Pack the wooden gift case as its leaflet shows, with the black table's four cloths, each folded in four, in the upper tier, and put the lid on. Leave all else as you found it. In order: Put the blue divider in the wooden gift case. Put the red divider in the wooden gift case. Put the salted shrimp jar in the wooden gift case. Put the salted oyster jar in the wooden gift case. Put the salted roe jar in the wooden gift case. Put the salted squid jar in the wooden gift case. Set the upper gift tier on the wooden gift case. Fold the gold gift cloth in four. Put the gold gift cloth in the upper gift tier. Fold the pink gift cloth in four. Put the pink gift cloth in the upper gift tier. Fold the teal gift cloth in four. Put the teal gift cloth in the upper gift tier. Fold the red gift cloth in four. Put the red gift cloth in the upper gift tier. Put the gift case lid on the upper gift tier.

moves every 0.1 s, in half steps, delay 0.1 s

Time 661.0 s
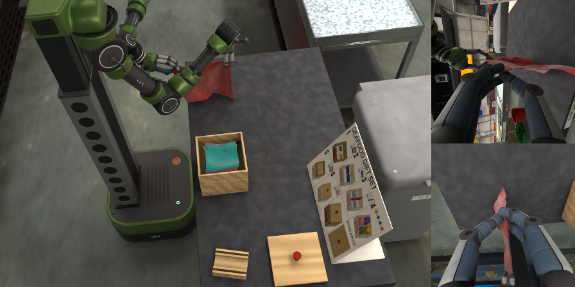C555 R488833585500600500510500401000t500493646i512501647m488502648e426815521 L433835581596525488475597503000t500501645i512494648m488497646e390800671

R502538448 L503536446501496513500
R505538446 L503538446501496513500
R505538446 L505538446501496513500
R507538447 L505536446501496513500
R507538447 L507536445501494513500
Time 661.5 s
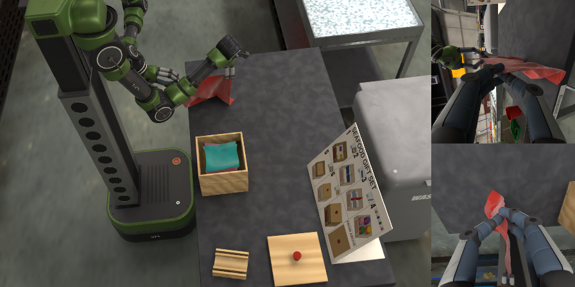C555 R489842574500600500510500401000t500493646i512501647m488502648e421818515 L433843570594534490466594504000t500501645i512494648m488497646e383809659

R509538448 L507536447501494515500
R509538448 L507536445499494515500
R509536448 L507534447499494515500
R507534445 L506534444500494513500
R506532443 L506530443500494511500
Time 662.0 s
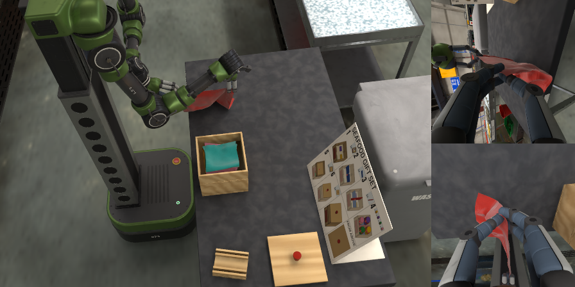C555 R490850563500600500510500401000t500493646i512501647m488502648e417820510 L435851559590543494457590502000t500501645i512494648m488497646e381816645

R507528441 L506528443500496511500
R507524441 L507524441500496511500
R509522441 L507522441501496509500
R508520443 L507518441499496508500
R507518447 L507516447500498506500
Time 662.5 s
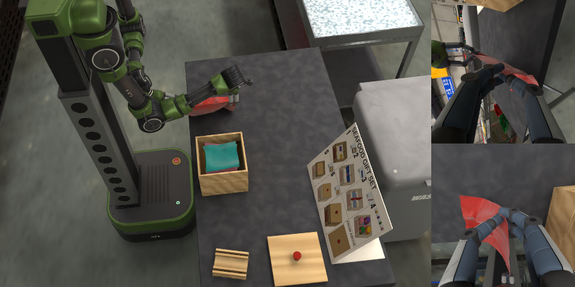C555 R492856551500600500510500401000t500493646i512501647m488502648e414821506 L436858546586550498450586501000t500501645i512494648m488497646e382820630

R504514459 L504512459500498506500
R501510473 L501510473
R501504485 L499506485
hold
hold
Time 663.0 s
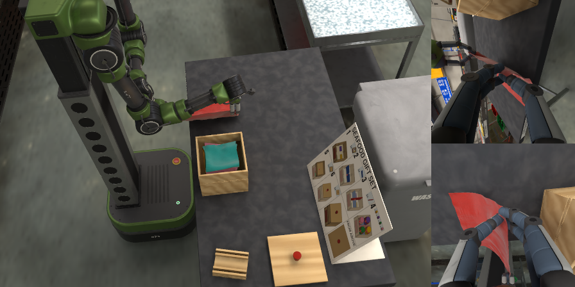C555 R493860541500600500510500401000t500493646i512501647m488502648e413821504 L437861537584554500446584500000t500501645i512494648m488497646e383822621

hold
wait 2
R497498501 L499498504
R499498504
hold
hold
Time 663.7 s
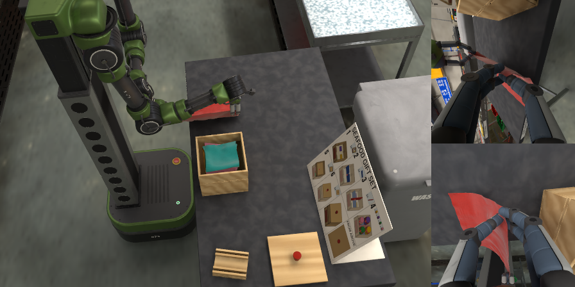C555 R493860541500600500510500401000t500493646i512501647m488502648e413821504 L438861537584554500446584500000t500501645i512494648m488497646e383822621

hold
hold
R496500505 L496500505
R496502511 L495500513
R496504522498500499500 L495502526499498502500
R496504533 L495502537499496502500
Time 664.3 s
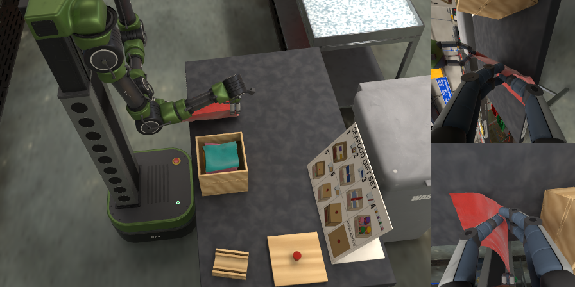C555 R493860542500600500510500401000t500493646i512501647m488502648e413821504 L437861538584554500446584500000t500501645i512494648m488497646e383822622

R496504541496500499500 L494504545499496502500
R494508545496500499500 L492506550499496502500
R493510547494500498500 L491510552499496502500
R493514547494500498500 L492512550501496503500
R495516547494500498500 L492518550500498504500
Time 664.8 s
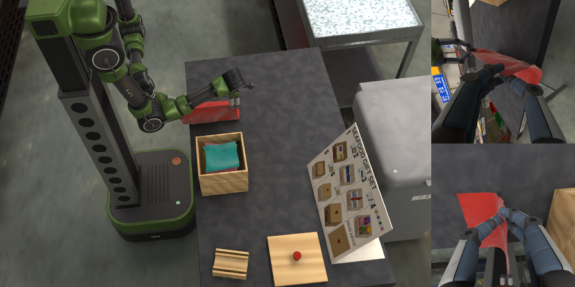C555 R493862551500600497510497401000t500493646i512501647m488502648e414821506 L437863548583556502444583498000t500501645i512494648m488497646e381820630

R494522545494500500500 L493520548500500506500
R494524545494500500500 L493524547500500506500
R495526543492500499500 L493526547500500506500
R496526541492500499500 L494528545
R496528541492500497500 L494528545500500506500
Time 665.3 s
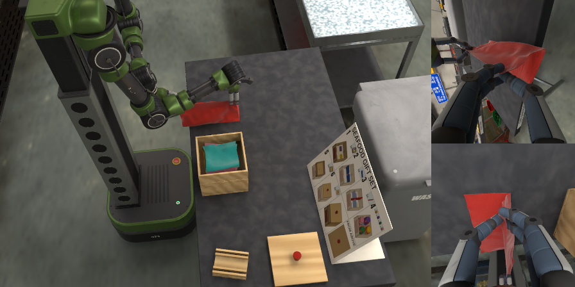C555 R492867561500600491510491401000t500493646i512501647m488502648e417820510 L436868558581559502441581498000t500501645i512494648m488497646e377818639

R496530539492500497500 L493530542500500506500
R496532539491500497500 L493532542500500506500
R497532537490500498500 L494534540500500506500
R497532537490500498500 L496534541500500506500
R498534535488500498500 L494534540500500506500
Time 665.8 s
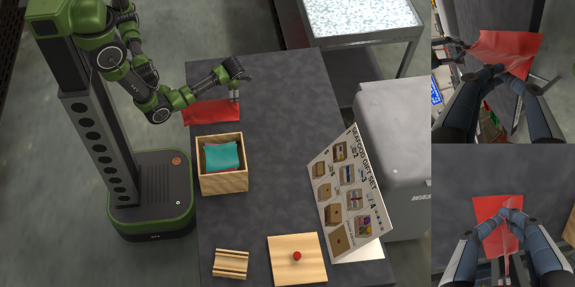C555 R492874569501599484510484402000t500493646i512501647m488502648e419819514 L435875568578563502437578498000t500501645i512494648m488497646e372815645

R498534535488500498500 L494534540499500508500
R497534531486500497500 L494534538499500508500
R498532529488500498500 L496532535499500508500
R497530525488500498500 L495530530499500508500
R498526523488500498500 L495526526500500506500
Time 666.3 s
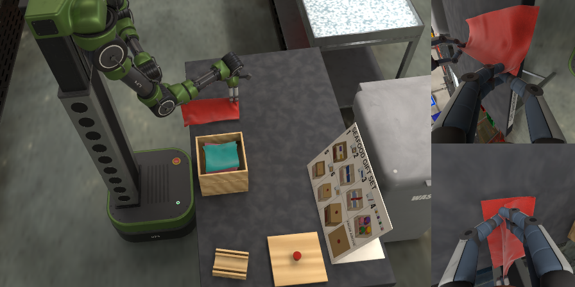C555 R492881575502597475510475404000t500493646i512501647m488502647e423816520 L435882575574567502433575497000t500501645i512494648m488497646e365812648

R498522518488500498500 L494522521500500506500
R499516515490500498500 L496518518500500504500
R499512508 L498512512500500504500
R500508506496500499500 L497508508
hold
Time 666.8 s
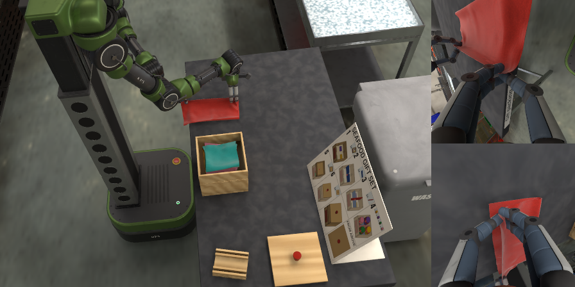C555 R492886579503594467510467406000t500493646i512501647m488502647e427814526 L435887581571570502430571497000t500501645i512494648m488497646e360811647

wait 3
L499500497
R501498496
R504500495 L501500496
R508500495 L504500495
R508500495 L507500494
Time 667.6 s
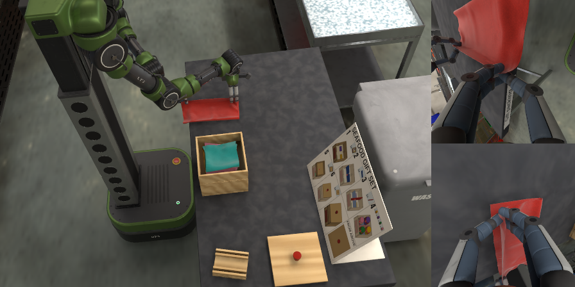C555 R492886580503594466509466406000t500493646i512501647m488502647e427813526 L435887581571570502430571497000t500501645i512494648m488497646e359811647

R508500495 L507500494
R507500494 L506500496
R506500496
hold
hold
